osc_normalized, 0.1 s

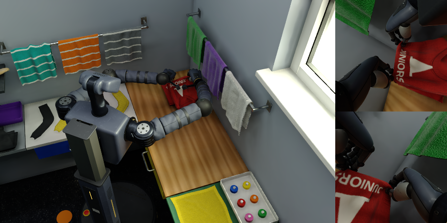R 744 -211 957, 49 42 -77, 66 40 64, 1, tips 19 39 124, 20 56 126, 6 54 127, -13 47 122, -28 49 109. L 655 -110 958, 30 27 -91, -95 16 -27, 0, tips 13 -49 121, 23 -56 127, 2 -47 124, -13 -47 122, -28 -49 110. Base. Camera -849 -749 2397, 63 27 -73, 39 -92 -1

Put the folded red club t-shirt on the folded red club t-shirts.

[0.015, 0.022, -0.002, 0.000, 0.007, 0.000, 1.00, 0.000, 0.000, 0.000, 0.000, 0.000, 0.000, 0.000, 0.000, 0.000, 0.000, 0.000, 0.000, 0.000, 0.000, 0.000, 0.014, 0.020, -0.001, -0.007, 0.000, 0.000, 1.00, 0.000, 0.000, 0.000, 0.000, 0.000, 0.000, 0.000, 0.000, 0.000, 0.000, 0.000, 0.000, 0.000, 0.000, 0.000, 0.000, 0.000, 0.000]
